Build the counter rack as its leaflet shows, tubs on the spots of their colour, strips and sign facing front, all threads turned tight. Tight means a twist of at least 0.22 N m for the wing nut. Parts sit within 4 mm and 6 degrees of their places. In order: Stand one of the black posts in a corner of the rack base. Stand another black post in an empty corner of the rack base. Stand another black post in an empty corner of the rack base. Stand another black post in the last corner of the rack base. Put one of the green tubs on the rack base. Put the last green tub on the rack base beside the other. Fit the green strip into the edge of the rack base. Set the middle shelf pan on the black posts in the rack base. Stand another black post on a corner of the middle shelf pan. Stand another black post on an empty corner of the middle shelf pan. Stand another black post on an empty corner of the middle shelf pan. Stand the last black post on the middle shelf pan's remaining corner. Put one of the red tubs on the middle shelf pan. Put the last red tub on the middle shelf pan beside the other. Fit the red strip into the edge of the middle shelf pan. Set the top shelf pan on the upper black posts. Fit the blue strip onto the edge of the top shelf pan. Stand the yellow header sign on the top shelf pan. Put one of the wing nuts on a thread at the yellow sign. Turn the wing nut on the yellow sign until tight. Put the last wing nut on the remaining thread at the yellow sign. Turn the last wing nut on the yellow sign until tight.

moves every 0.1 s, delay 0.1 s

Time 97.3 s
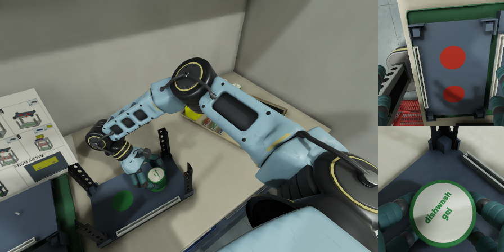C546 R475634320560578483474499404044t519472630i519532631m481530631r481473631e507551327 L380596221508600504452500587112t519566631i519434631m481434631r481566631e403553148 E461546

R501499500
hold
hold
hold
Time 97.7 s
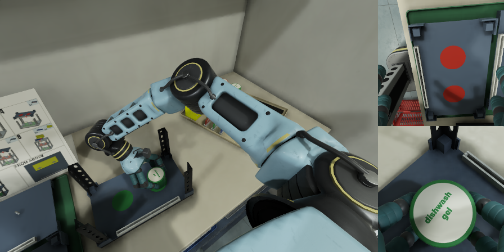C546 R474634320560578483474500403044t519472630i519532631m481530631r481473631e507551327 L380596221508600504452500588112t519566631i519434631m481434631r481566631e403553148 E461546

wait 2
Rt500504499i500493499m500492498r500508498
Rt500501500i500499500m500499500r500501500
Rt500498500i500502500m500502500r500498500
Rt500496500i500504500m500504500r500496500
Rt500493500i500506500m500506500r500491500
R502500500t500494500i500506500m500506500r500491500
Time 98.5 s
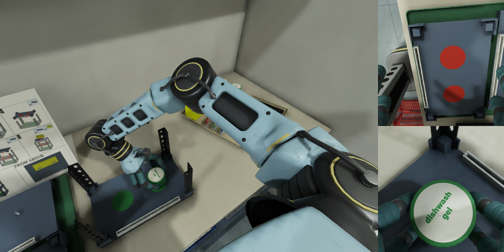C546 R474634320560578483474499403050t519468630i519535631m481533631r481470631e507551327 L380596221508600504452500588112t519566631i519434631m481434631r481566631e404553148 E461546

Ri500502500m500504500r500494500
Rt500498501i500499500
R502496500
R501490500
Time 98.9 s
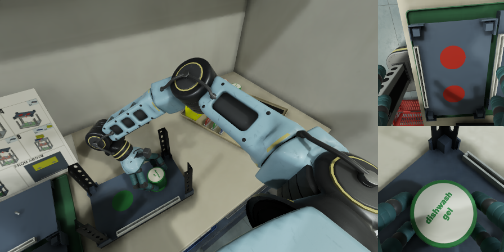C546 R475634320560578483474499403059t519463631i519538631m481537631r481463631e507551327 L380596221508600504452500587112t519566631i519434631m481434631r481566631e403553148 E461546

R501477500
R501462500
R504446503500499501500
R509433509501496502500
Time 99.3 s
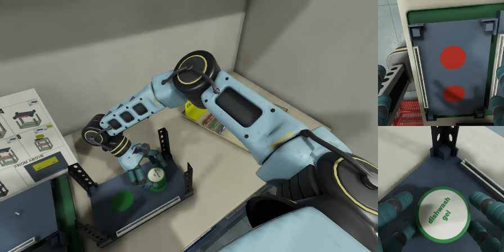C546 R474627320559579483474499403058t519463631i519537631m481537631r481463631e509548328 L380596221508600504452500588112t519566631i519434631m481434631r481566631e404553148 E461546

R516426518501492505500
R524425529502487507500
R531429539501483510500
R537435547501480511500
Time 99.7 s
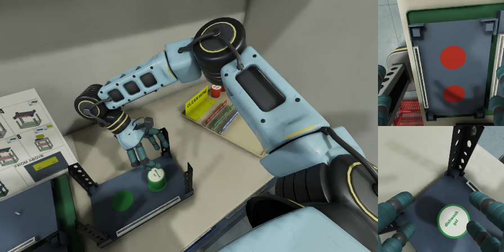C546 R479606326556582490482500402058t519463631i519537631m481537631r481463631e518535330 L380596221508600504452500588112t519566631i519434631m481434631r481566631e404553148 E461546

R542442553501477513500
R546451558500475514500e572480502
R549460562499473515500
R552472566498471516500
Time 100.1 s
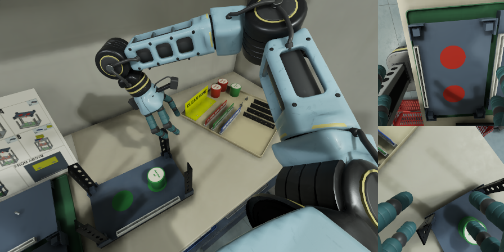C546 R490589342544590502506499400058t519463631i519537631m481537631r481463631e538525332 L380596221508600504452500588112t519566631i519434631m481434631r481566631e403553148 E461546

R554485569497470516500
R555499570496470517500
R554514570495470516500
R552527568495471515500
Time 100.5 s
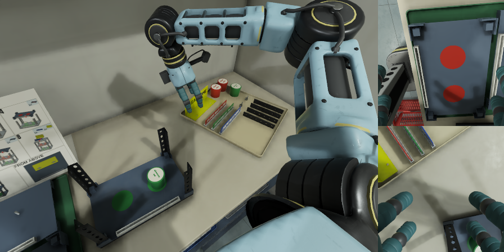C546 R507585365523597508539498408058t519463631i519537631m481537631r481463631e565530332 L380596221508600504452500588112t519566631i519434631m481434631r481566631e403553148 E461546

R550538565494473514500
R547548560494475512500
R543552555494477511500
R538553547495480509500
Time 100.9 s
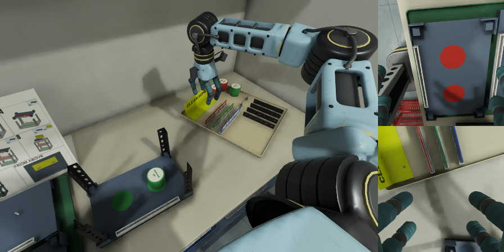C546 R518595382509599505561498420058t519463631i519537631m481537631r481463631e572537331 L380596221508600504452500587112t519566631i519434631m481434631r481566631e403553148 E461546

R531547539496484507500
R524537529497488505500
R517526519499492504500
R510514510500495502500
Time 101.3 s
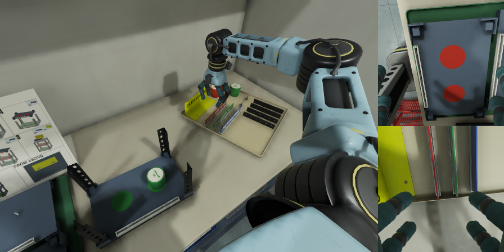C546 R527609393501600499573499432058t519463631i519537631m481537631r481463631e572543332 L380596221507600504452500587112t519566631i519434631m481434631r481566631e403553148 E461546

hold
R502502501
hold
hold
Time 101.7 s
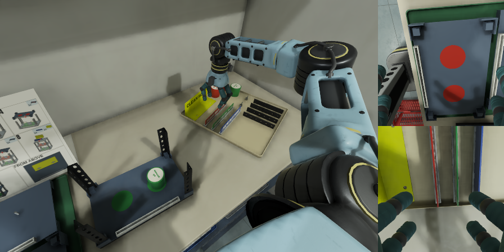C546 R529612395500600500575500434058t519463631i519537631m481537631r481463631e571544332 L380596221507600504452500587112t519566631i519434631m481434631r481566631e403553148 E461546

hold
hold
hold
R500499498
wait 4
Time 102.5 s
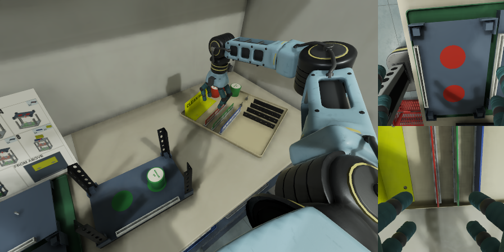C546 R529612395500600500575500434058t519463631i519537631m481537631r481463631e571545332 L380596221507600504452500588112t519566631i519434631m481434631r481566631e403553148 E461546

B498492507
B495478519
B493463531
B492457536
